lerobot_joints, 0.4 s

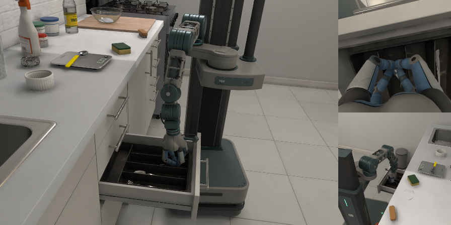R joints 118 -101 86 74 -10 22 50, 374 -212 48, 2 15 -99, 45 -88 -13, 3, tips 0 -9 153, 12 0 153, 0 13 153, -13 0 154. Torso joints 537. Camera 1378 -317 855, -88 5 -48, 2 100 6
{"j1.pos": 117.8, "j2.pos": -100.7, "j3.pos": 85.5, "j4.pos": 73.5, "j5.pos": -9.6, "j6.pos": 22.1, "j7.pos": 49.7, "grip.pos": 2, "thumb_x.pos": 0.0, "thumb_y.pos": -9.4, "thumb_z.pos": 152.9, "index_x.pos": 12.2, "index_y.pos": 0.0, "index_z.pos": 152.8, "middle_x.pos": 0.0, "middle_y.pos": 13.1, "middle_z.pos": 152.6, "ring_x.pos": -13.2, "ring_y.pos": 0.0, "ring_z.pos": 153.6, "t1.pos": 536.8}

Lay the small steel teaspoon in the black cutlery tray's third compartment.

{"j1.pos": 118.8, "j2.pos": -101.6, "j3.pos": 87.1, "j4.pos": 71.3, "j5.pos": -9.6, "j6.pos": 22.6, "j7.pos": 49.7, "grip.pos": 0, "thumb_x.pos": 0.0, "thumb_y.pos": -9.1, "thumb_z.pos": 153.5, "index_x.pos": 8.8, "index_y.pos": 0.0, "index_z.pos": 150.7, "middle_x.pos": 0.0, "middle_y.pos": 9.7, "middle_z.pos": 151.4, "ring_x.pos": -8.2, "ring_y.pos": 0.0, "ring_z.pos": 150.3, "t1.pos": 535.3}
